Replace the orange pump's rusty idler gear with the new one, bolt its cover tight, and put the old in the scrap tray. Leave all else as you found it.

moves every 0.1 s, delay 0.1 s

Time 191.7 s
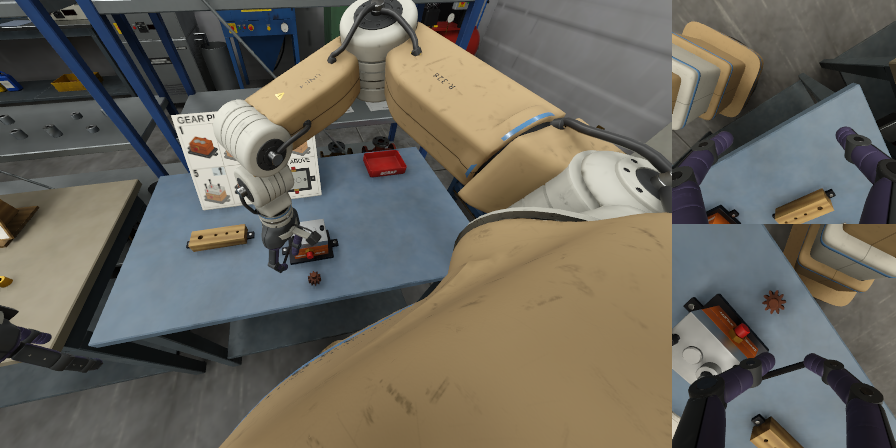C553 R473616314501600501466501406027t500484646i500527648e514523337 L392603262501600502405500531097t500557646i500444646e383514210 E459552

R500493508502459499500i500489498
R499497511502458499500e499490497
R499499512501457499500e498491496
R499500512501457498500
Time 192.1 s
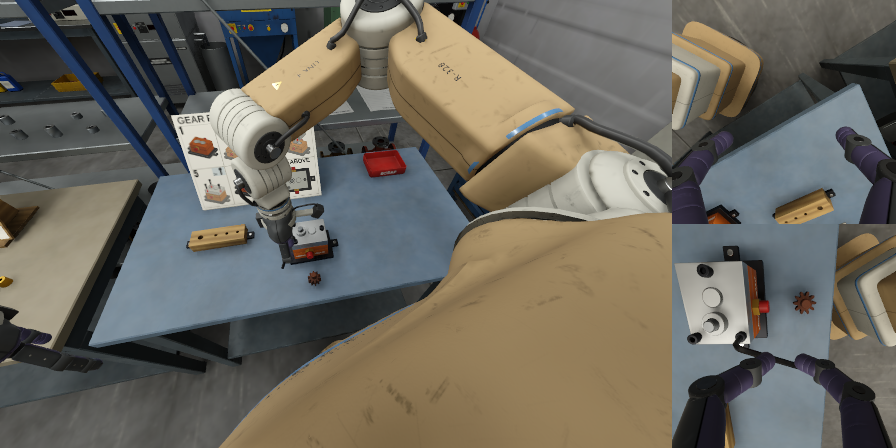C553 R472615318502600503529503404017t500483646i500517646e514519336 L392603262501600502405500531097t500557646i500444646e383514210 E459552

R500499512502458498500i500499500
R499499512502458498500
R499499512502457498500
R500500512502457498500
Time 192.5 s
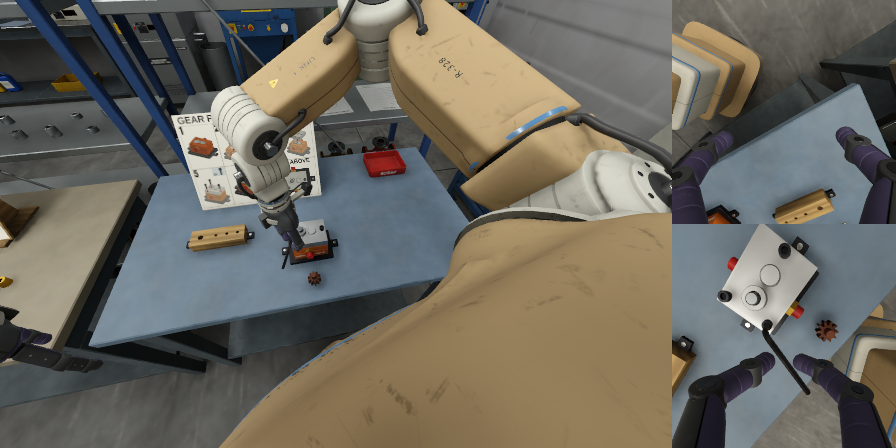C553 R471615325501600507586503449016t500484646i500516646e513517335 L392603262501600502405500531097t500557646i500444646e383514210 E459552

R500500512501463498500e498494496
R499499513501475498500
R500499511501487499500
R501499506
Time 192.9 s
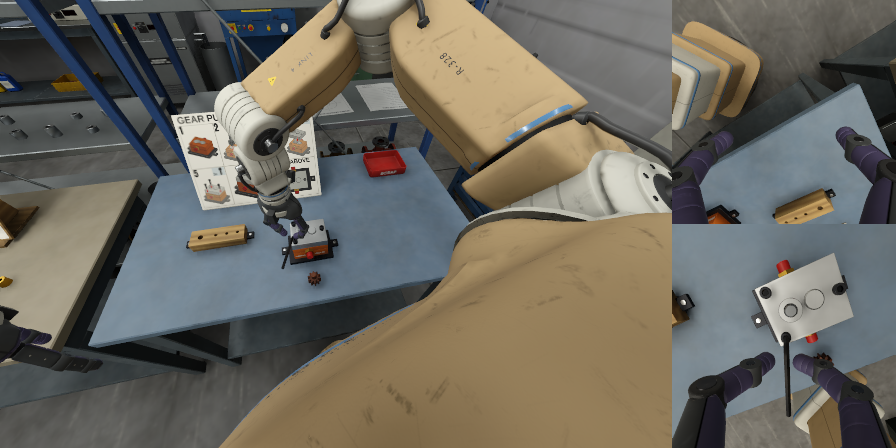C553 R470615330502600509598500478016t500484646i500516646e513514334 L392603262501600502405500531097t500557646i500444646e383514210 E459552

hold
hold
hold
R503503499500499500500
R505508499501497499500
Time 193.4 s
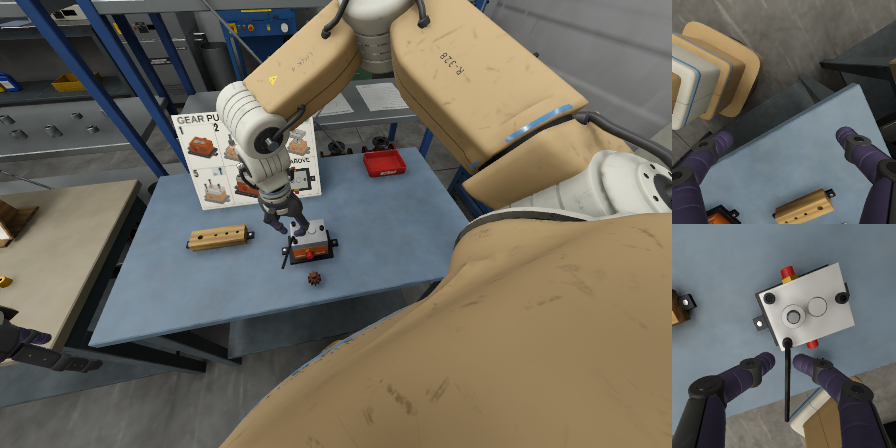C553 R471616330501600509598500480016t500484646i500516646e513515334 L392603262501600502405500531097t500557646i500444646e383514210 E459552

R504509500
R503509500500499500500
R502507500
R501504500
